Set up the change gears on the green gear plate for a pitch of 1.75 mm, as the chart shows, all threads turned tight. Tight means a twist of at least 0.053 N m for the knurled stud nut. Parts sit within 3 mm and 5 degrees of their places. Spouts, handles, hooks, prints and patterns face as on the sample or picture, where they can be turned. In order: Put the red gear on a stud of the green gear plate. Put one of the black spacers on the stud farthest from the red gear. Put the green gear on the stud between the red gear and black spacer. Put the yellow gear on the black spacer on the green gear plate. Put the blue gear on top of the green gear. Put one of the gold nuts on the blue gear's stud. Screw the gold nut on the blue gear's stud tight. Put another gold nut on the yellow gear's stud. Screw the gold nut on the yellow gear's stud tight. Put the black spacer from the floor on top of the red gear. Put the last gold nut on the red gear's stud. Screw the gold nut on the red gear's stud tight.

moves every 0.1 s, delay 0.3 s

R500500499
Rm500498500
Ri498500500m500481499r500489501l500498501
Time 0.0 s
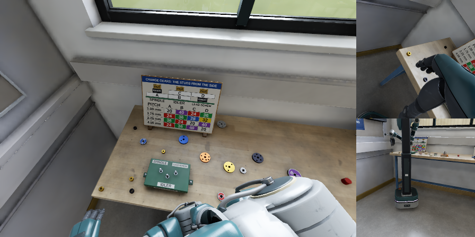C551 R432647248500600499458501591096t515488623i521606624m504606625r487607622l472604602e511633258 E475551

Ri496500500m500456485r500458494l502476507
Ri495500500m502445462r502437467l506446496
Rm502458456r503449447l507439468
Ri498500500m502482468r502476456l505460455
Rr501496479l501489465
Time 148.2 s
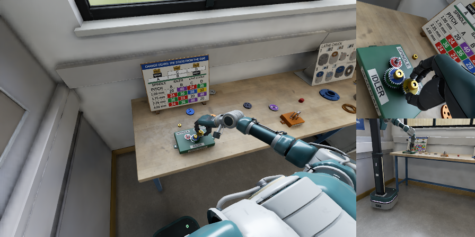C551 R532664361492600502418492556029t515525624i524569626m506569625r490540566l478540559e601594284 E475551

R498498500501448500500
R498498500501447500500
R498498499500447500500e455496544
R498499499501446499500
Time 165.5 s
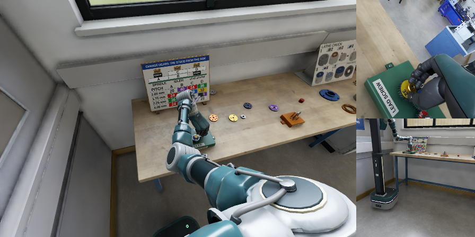C551 R533666361506600494570491429013t512527624i524556625m505554625r490543555l478542551e503614299 E475551

R501498498501462499500t501495500i500509500m500510500r500499502l500499501e531533468
R500498498500453500500t502495500i500509500m500512500r500498506l501497503e548536464
R499499497500448500500t503497500i500507500m501510500r500499504l500499504e550531461
R499500497500448500500t502501500m501505500r500497504l500499503
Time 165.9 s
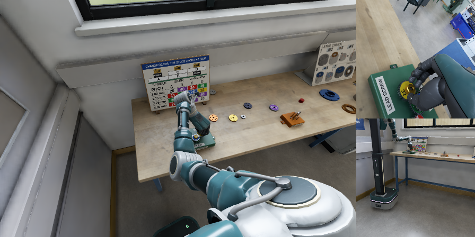C551 R534665361507600496585492448018t512525624i524559625m505556625r490543555l478542551e506619295 E475551

R498499497500448500500t501504500i500502500r500499505l500501504
R499499498500449500500t501504500l501499504e556512466
R501500499501449501500l501499504
R502500499501448501500r500500502e568498475
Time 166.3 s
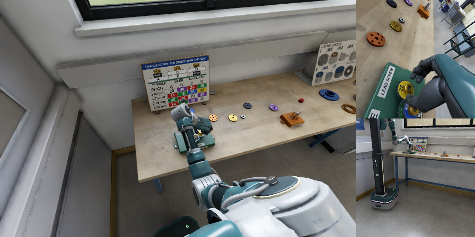C551 R533664361509600502598491520031t514522624i524567625m506568625r490540561l478540555e525632278 E475551

R501499499501448501500
R501499499500449500500
R502500500500449500500e575471498
R502500500501449501500
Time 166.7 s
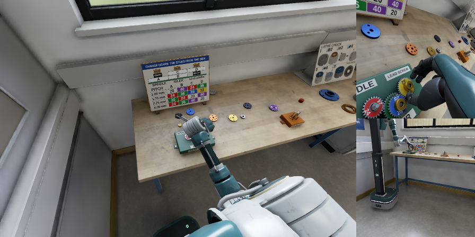C551 R533664361505600507556491582028t515525624i524568625m506568625r490540565l479539559e549635265 E475551

R502500500501450502500
R501500501500452502500
R501499501500458501500i500499501
R502499502500465501500
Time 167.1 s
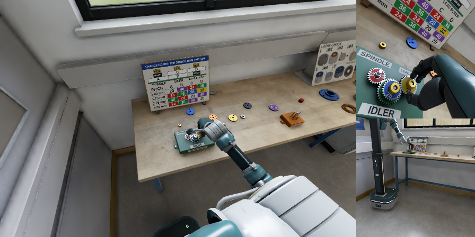C551 R532665361500600508484492598028t515525624i524569625m506568625r490540566l479539559e579624264 E475551

R501499502500468501500
R502499502500469501500m501499500e507472528
R503499502501468501500
R500499501501473501500
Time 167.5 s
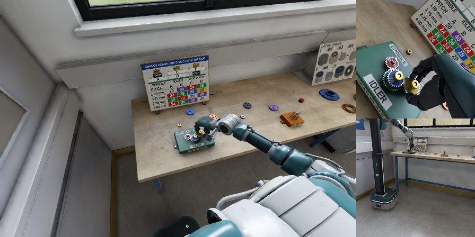C551 R531666360495600506431492572028t515525624i524568626m506569625r490540566l479539559e599601277 E475551

R499498499501485501500
hold
hold
R499499499
